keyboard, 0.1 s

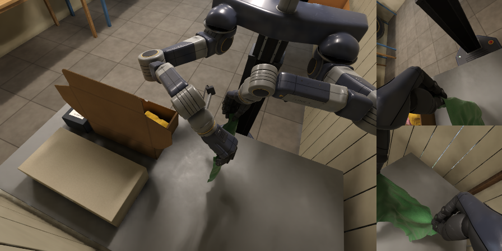R 125 591 320, 1 100 0, 92 -1 -40, 0, tips 15 43 124, 22 48 125, 5 52 126, -12 47 122, -28 49 109. L 190 591 468, -18 95 -24, -6 -25 -96, 0, tips 13 -44 124, 22 -49 125, 2 -49 126, -12 -47 122, -28 -49 109. Base. Camera 1642, 3 81 59, 100 -4 0

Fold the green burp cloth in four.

R> d1 L> d1
